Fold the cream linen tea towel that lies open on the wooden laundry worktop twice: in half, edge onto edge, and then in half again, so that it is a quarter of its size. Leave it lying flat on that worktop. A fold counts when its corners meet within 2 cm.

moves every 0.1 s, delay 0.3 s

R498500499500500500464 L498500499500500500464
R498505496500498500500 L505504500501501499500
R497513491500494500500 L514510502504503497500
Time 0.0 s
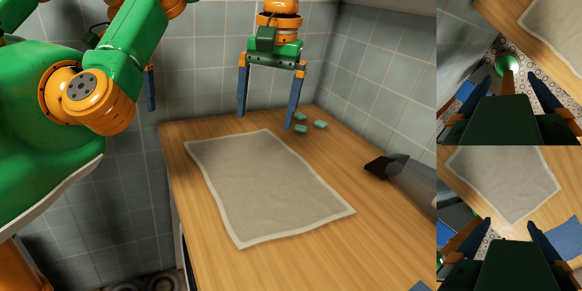C534 R526561359499600500589500455080e478510375 L455572394500600500589500454080e407509411

R497524485500489500500 L524519506507505494500
R497534480499485499500 L532526509509507492500
R496539477499482499500 L533529514511509490500
R495540475499481500500 L529529519512509490500
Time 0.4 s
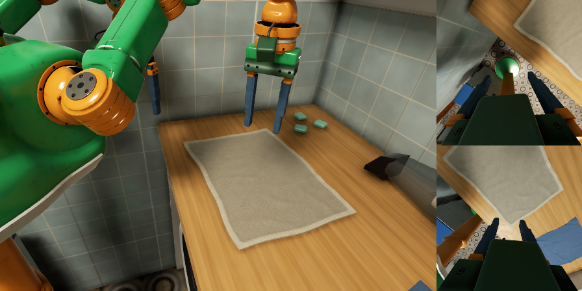C534 R526566357499600500592501461044e478510376 L460575394503600504587500451074e410510410

R495541474499481500500e516504496 L524529523512509490500
R495541475499481499500 L520528525512509491500
R495541475498481499500 L519529526513509491500
R496540475498481499500 L519531526513509492500e509522503
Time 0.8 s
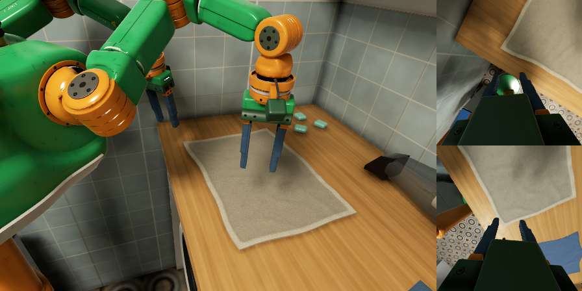C534 R524583347499600499599501487044e482513376 L474588400517597517581497441044e417515408

R496536478499483500500 L517529522512508493500e508529506
R497527483499488500500 L513522516510506495500e504527506
R497516489499493499500 L507514509506504496500e503518503
R497505495499497499500 L501505504e502508501
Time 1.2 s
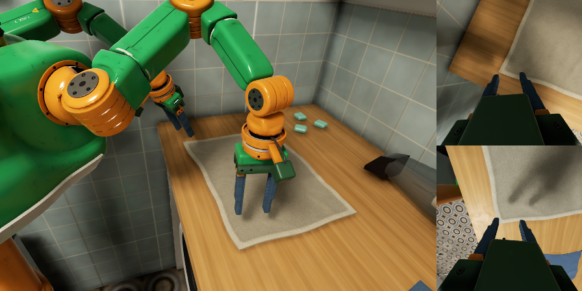C534 R522601336500600499599500515044e492515372 L483601411531590530572498430044e421523408

L498500501501500499500
hold
hold
R500505500 L500505499
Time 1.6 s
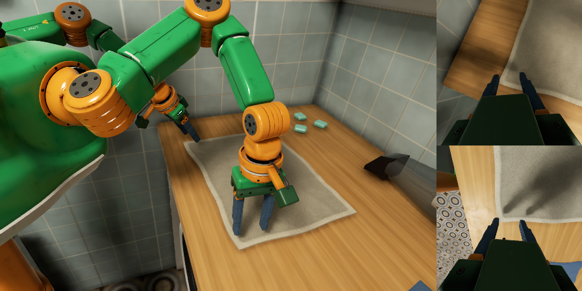C534 R522607332500600498597500524044e497518369 L487606415537586535569500427044e422531410

R500512500 L501512498
R500514500 L501514498
R500513500 L500513499
R499510500 L498510499
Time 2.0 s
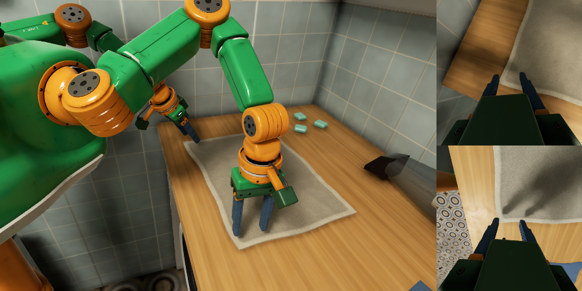C534 R522609333500600498597500524044e497519369 L487608414537586535569500427044e422531410

R498506499 L497507499
R498504499 L498504499
R498503500 L498503499
R499502500
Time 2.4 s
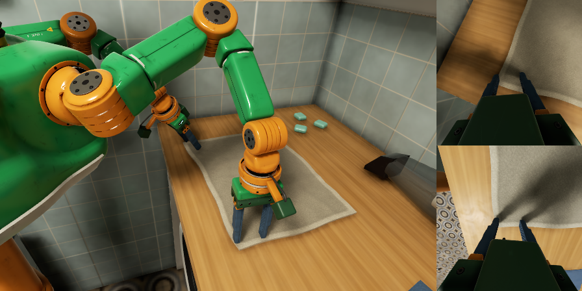C534 R522614333500600497597500524044e500522369 L488613414537586535569500427044e424535409

R499502500
R499502500
R499502500
hold
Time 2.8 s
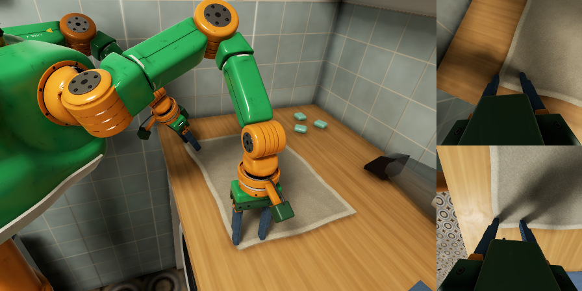C534 R522615333501600498597500524044e501523368 L488614414537586535569500427044e424536409

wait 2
R501502500500500500490 L500503498500500501490
R503502501500500500490 L501503497500500501490e501506499
R503502501500500500490 L502503496500500501490e500509500
R504502501500500500490 L502503496499500501490e502508499
R504502501500499500490 L503503495499500500490e502508499
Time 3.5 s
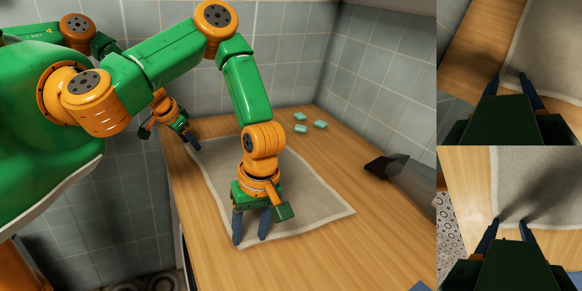C534 R522615333501600498597500524035e501523368 L488614414537586535569500427041e424536409

R505503501500500500490 L503503496500500500490e501507499
R505502501500500500492 L503503495500501500490e503507498
R505502501500500499493 L503503496500500501493e502507498
R504503501 L503504497499500501493e500508499
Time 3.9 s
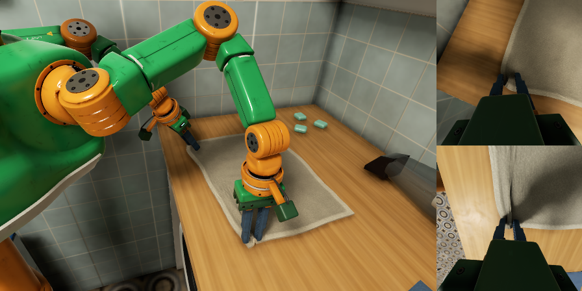C534 R524615333500600497597500524016e501524368 L489613412537586535569500428024e425539408

L502504498e500507500
Le500505500
R502502500
hold
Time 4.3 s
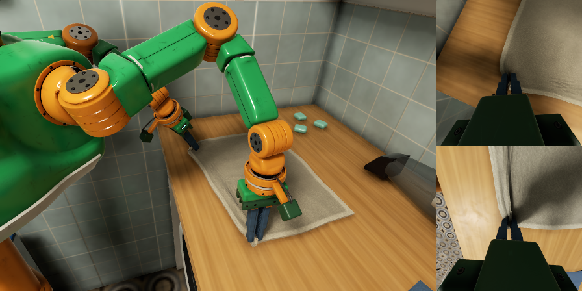C534 R525615334501600498597500524008e501524368 L490613411537586535569500427007e425541408

hold
R498496499500500500497 L497497498500500501497e498500503
R495487498 L494489497500500502500e495497507
R491474497e494493501 L490476496500499502500e494488507
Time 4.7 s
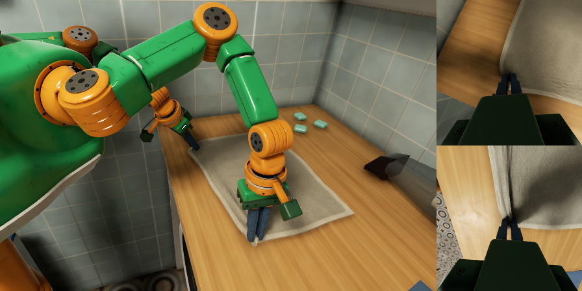C534 R525615334501600498597500524007e501524368 L490613411537586535569500427007e425542408

R487464495501500500500e485478502 L486464494501499502500e494479506
R484460495 L484460493501499502500
R485460494500500501500 L485460493501499502504
R487461495 L487461494501499502500
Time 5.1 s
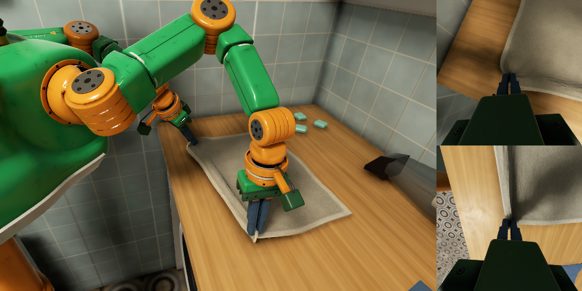C534 R524608333500600498597500524005e499521370 L488606410535587535569502428005e423540410

R488462496 L488462494501499502500
R489466496500500501500 L489466495501499502500
R490471496 L490471495501499502500
R492478497500500501500 L492478496
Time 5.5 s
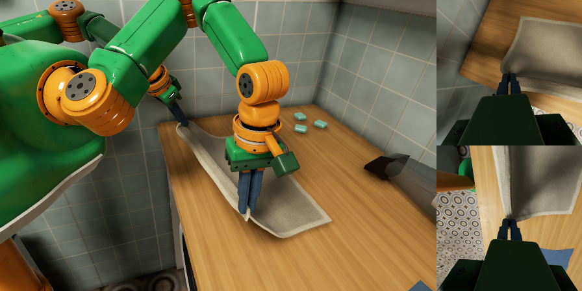C534 R518590331500600498597500525005e490511370 L482589407533587537569505428005e420529412

R494484497 L494484497500499501500
R496492498 L496492498
hold
R499500500 L499500500
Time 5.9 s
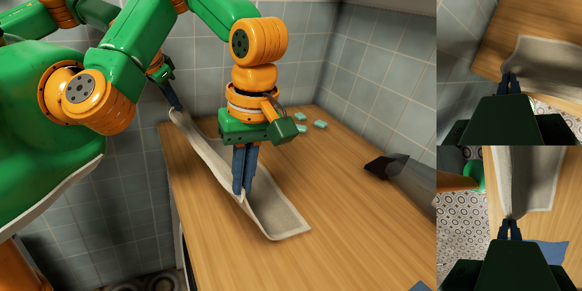C534 R515578330500600498597501525005e484506370 L479577406530587538570507429005e418522411

hold
hold
hold
R497499499 L497499499
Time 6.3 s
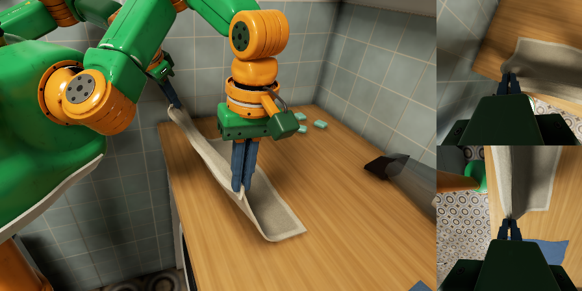C534 R515577330499600498597501525005e483506370 L478576406530587538570507429005e418521410

hold
R498500499 L497500499
R498500499
hold
hold
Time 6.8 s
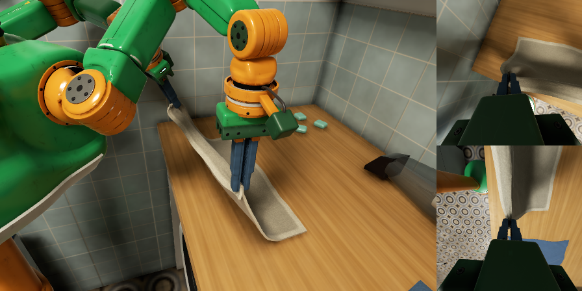C534 R514577330499600498597501525005e483506370 L478576405530587538570507429005e417520411

hold
R499509499 L502510500
R501520499501500501500 L507521501499500499500
R507529499501499501500 L515529503498501497500
R514532501e521510495 L522532506497502494500
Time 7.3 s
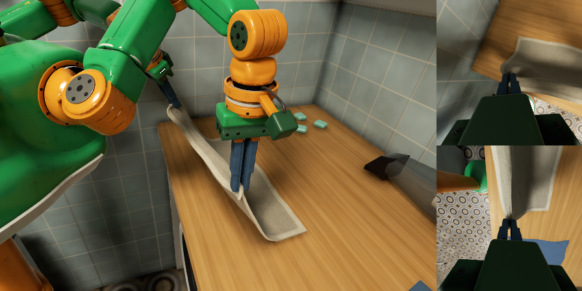C534 R514577330499600498597501525005e483505370 L478576405530587538570507429005e417520411

R521530505 L526529509496502492500
R527526510500500499500 L526525510496503491500
R530524513501500499500 L525522511495503490500
R531523513 L524521511494503488500
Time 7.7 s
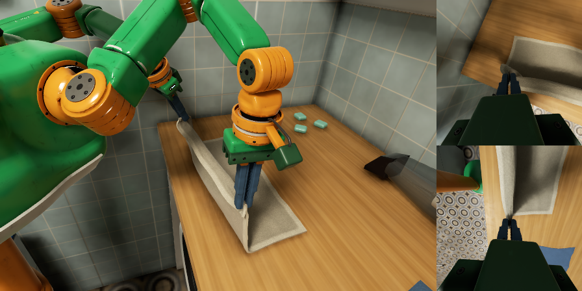C534 R517589330497600499597503526005e490509368 L485587407533587535570502428005e421528411

R527523511501499499500 L521520509493504487500
R521522509501499499500 L516519507493504487500
R515517506 L511516505494503488500
R509513504 L506512503495503490500
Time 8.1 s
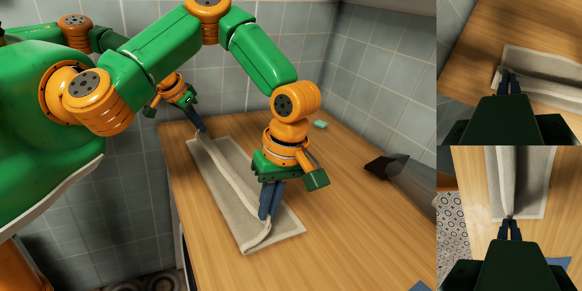C534 R531601335497600500597503526005e499518367 L497598411546585526566487426005e421538412

R505509502501500499500 L503508501496502493500
R503506501 L501505500498501496500
L500502500499501498500
R500501500
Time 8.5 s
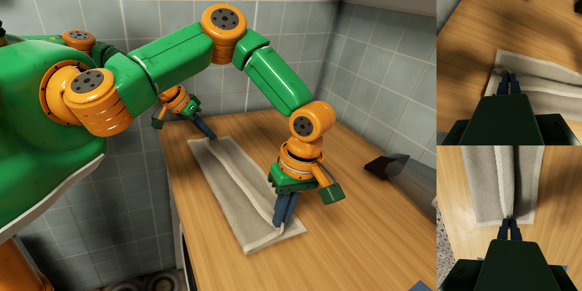C534 R538609337497600501596503526005e504524365 L503605413561578515559469425005e418546416

L498500499500500499500
hold
hold
R501500501 L500500500500500500490
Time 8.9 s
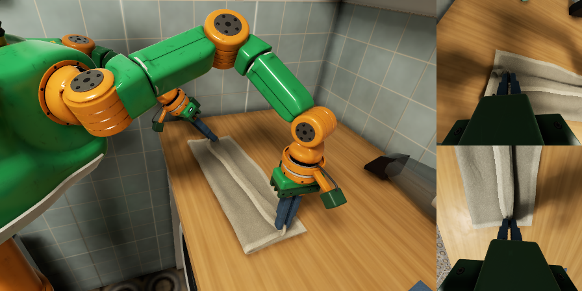C534 R539611338497600502596502527005e505526365 L504607414564576513557465425005e417548416

R504501501500500500535 L502501501500500500526
R503500501 L502500500
R499498500500500499540 L501498499
R491497501500500498540 L503497502501500498500
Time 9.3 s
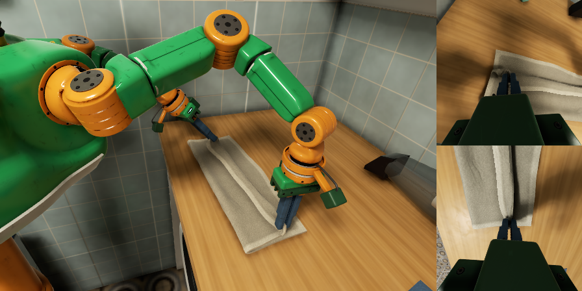C534 R540611338497600502596502527005e505526365 L504607414564576513557465425004e417548416

R485497502499500498500 L507497504501500496514
R485502503 L512497505502500494500
R490507502500500499500 L514497505502500494500
R501506503 L512495504502500495500
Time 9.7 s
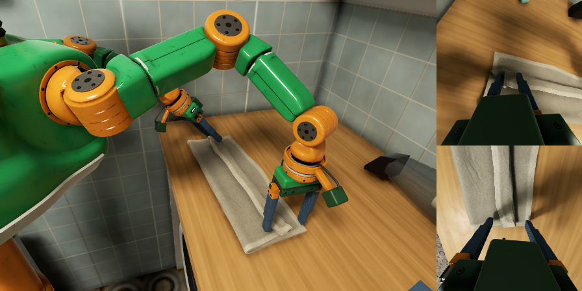C534 R540611339499600501596501527079e504526366 L506607414565575513556465425031e418548415

R513502506 L508492502502500496500
R522499509 L503488501
R527498511499500500500 L500484500
R528496512 L498480500
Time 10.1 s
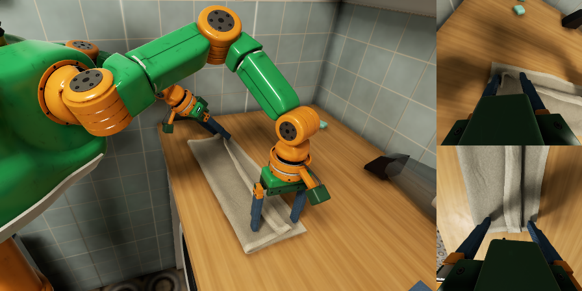C534 R537612340500600500596500526080e502525368 L512605416570570515554462424045e421550412

R526492511 L498479500
R516482506 L498481499
R504473501501502499464 L497483499500500500536
R493474498501511499500 L493484504501500502500
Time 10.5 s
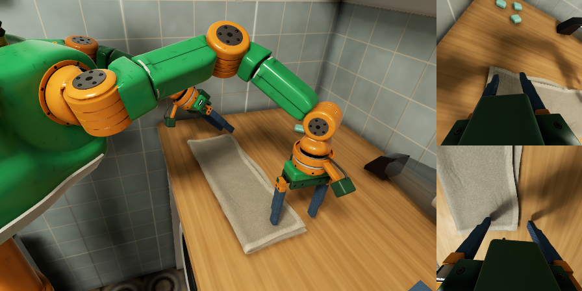C534 R549612345499600499596501526080e506531365 L513599417571569515553462424045e420547413

R487480496501522498500 L489485511503500504500
R486487496501528498500 L487489514504500506500
R485492496501530499500 L487492515504500506500
R485495496501530500500 L488494515503500506500
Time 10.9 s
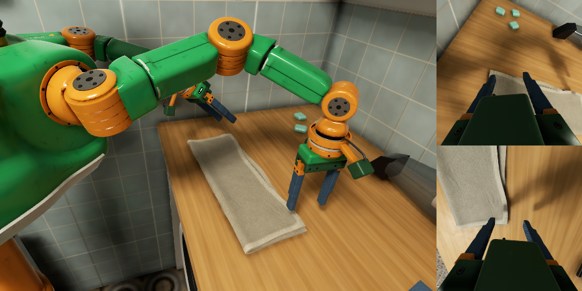C534 R552603346500600500598500520050e506527364 L513591418570570516553463424070e420542414

R485496496501530500500 L488495514503500507500
R485498496501529500500 L487495514504500507500
R485499495501529500500 L487494514504500506500
R484502495501530500500e495499504 L486493514504500506500
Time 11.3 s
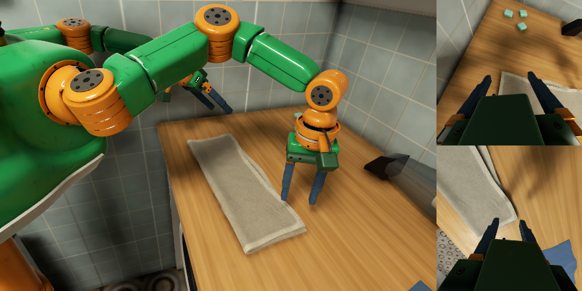C534 R546599345503600501597498476044e501524368 L508587425564575520556473422080e418538415

R484505496502530500500 L486492515504500506500
R485510496502529500500 L487492515504500506500
R486514496501528500500 L488492514504500507500
R488513496501523500500 L490494511503500506500
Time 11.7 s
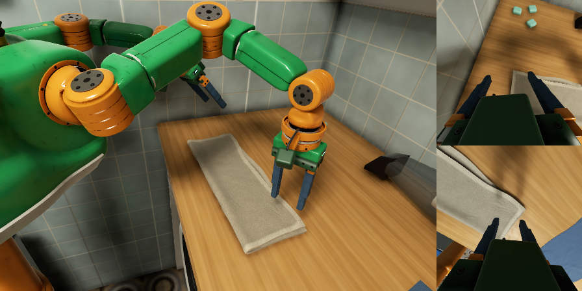C534 R540599343504600501576498435044e498523371 L504585431556579524558483420080e418535415

R491510497501517500500 L492496507502500503500
R495506498501509500500 L494497503
hold
L498500499
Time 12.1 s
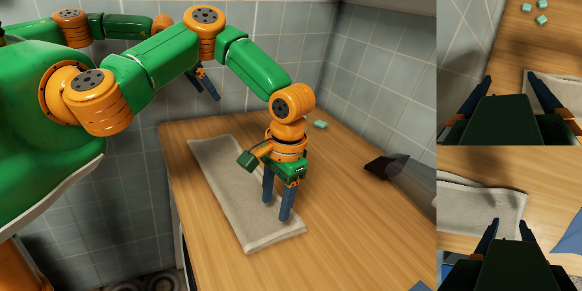C534 R535604342505600502544499410044e496525374 L499582438549583528559493419080e419533414

hold
hold
hold
R498499500
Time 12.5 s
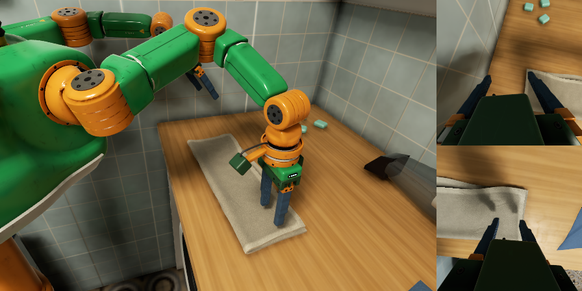C534 R534605341505600502537500407044e496526374 L498581439548583529559494419080e418533414

hold
R499499500
hold
hold
hold
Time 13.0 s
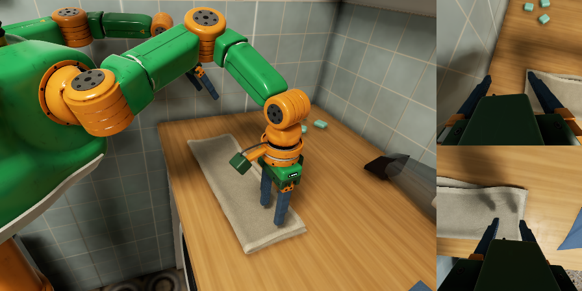C534 R534605342505600502537500407044e496526374 L499581439548583529559494419080e419533414

R499505501500501500500
R499515503
R500519504500501500500
R499517502500501500500 L498500499500500501500
R499512500
